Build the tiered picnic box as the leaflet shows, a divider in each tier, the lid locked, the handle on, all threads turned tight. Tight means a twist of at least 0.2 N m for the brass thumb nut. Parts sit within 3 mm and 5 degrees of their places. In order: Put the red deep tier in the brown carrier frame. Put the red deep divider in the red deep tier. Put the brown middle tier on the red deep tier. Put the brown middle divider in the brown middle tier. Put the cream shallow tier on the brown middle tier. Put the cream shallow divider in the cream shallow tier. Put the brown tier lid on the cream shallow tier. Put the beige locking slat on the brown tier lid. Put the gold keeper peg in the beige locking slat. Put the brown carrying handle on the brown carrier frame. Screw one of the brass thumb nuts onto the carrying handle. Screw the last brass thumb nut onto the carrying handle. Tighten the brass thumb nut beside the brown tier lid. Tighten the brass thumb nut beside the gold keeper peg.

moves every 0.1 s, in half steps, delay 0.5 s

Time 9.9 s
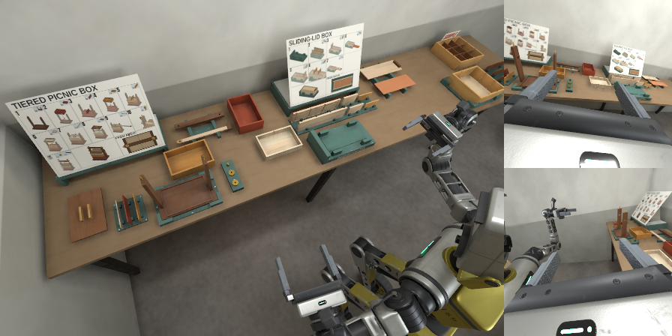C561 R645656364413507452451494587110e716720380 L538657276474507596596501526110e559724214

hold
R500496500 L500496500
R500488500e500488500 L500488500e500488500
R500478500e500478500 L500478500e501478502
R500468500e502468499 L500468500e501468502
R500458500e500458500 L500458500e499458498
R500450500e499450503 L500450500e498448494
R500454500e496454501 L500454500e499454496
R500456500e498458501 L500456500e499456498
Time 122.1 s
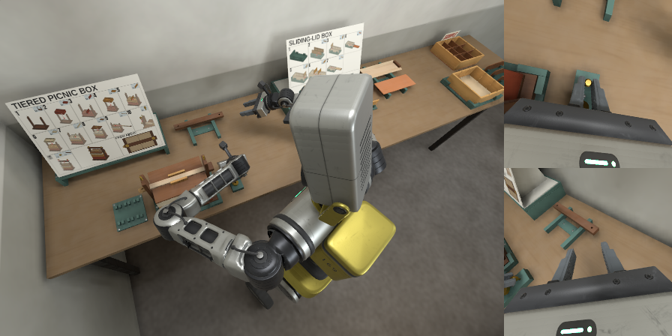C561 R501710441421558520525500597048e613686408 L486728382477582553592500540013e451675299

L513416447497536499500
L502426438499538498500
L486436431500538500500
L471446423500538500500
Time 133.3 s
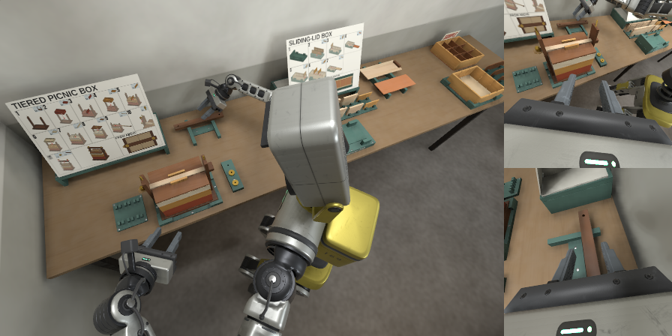C561 R451723443429564469460500592048e551684422 L454664289516558580598500480044e489649190

R494514500
R497506499
hold
hold
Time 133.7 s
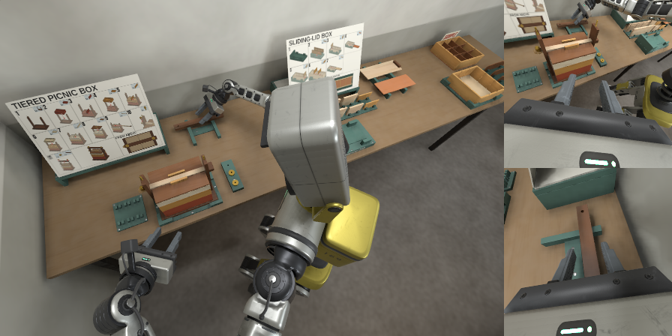C561 R448729441430564469459500591048e547686420 L454664289516558580598500480044e489649190

hold
R500500500500500500460
R500500500500500500460
R500500500500500500464
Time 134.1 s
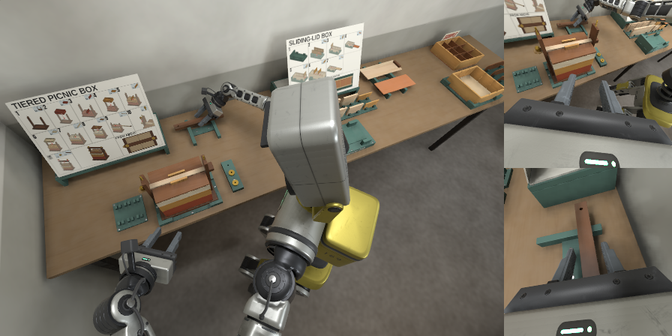C561 R447733441430564469459500591048e545686418 L454664289516558580598500480044e489649190

hold
R500498500
R500488500
R499472498
R498450488
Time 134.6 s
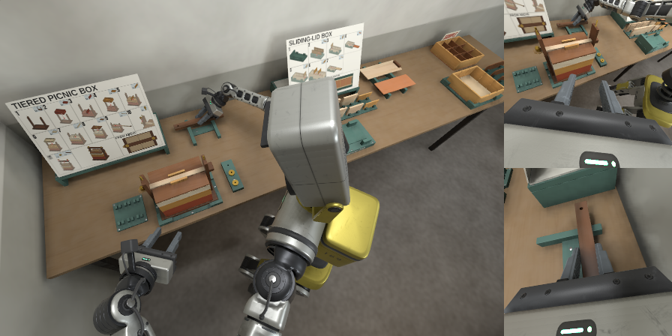C561 R447733441430564469459500591027e545686418 L454664289516558580598500480044e489649190

R497432473
R497424450
R496424429
R498428420
R499428418
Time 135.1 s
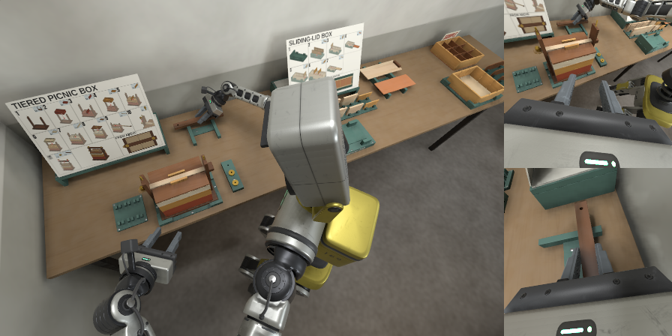C561 R447730441430564469460500591027e546686419 L454664289516558580598500480044e489649190

R501428417
R503428416497500499500
R503428418
R503428416
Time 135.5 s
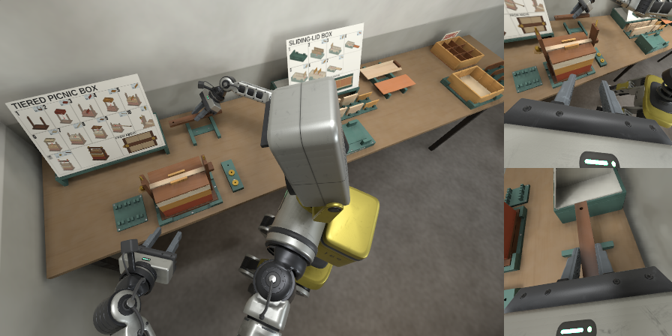C561 R446714430430565470460499592027e552682423 L454664289516558580598500480044e489649190

R500430415
R498430416
R497432414
R495434413
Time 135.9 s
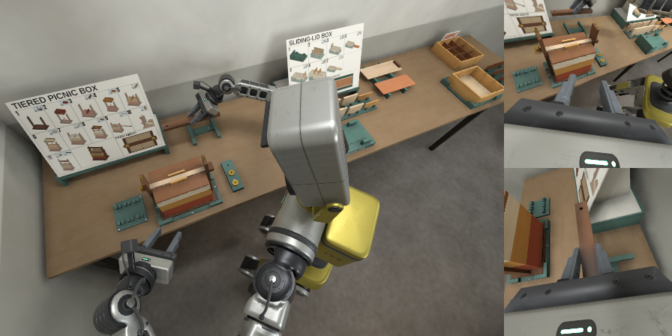C561 R446701415430565470460499592027e555678425 L454664289516558580598500480044e489649190

R492438412
R491444408
R490452404
R490462400
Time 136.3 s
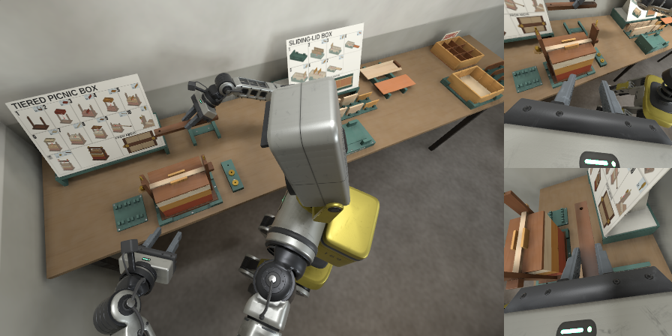C561 R446685396430565469460500592027e550673426 L454664289516558580598500480044e489649190

R493478401
R497496406
R501510423
R505518441
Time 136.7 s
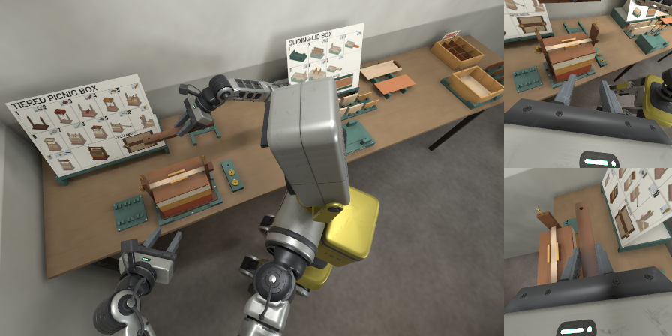C561 R445671377430565469460500592027e538669422 L454664289516558580598500480044e489649190

R506518462
R503514480
R501508491
hold
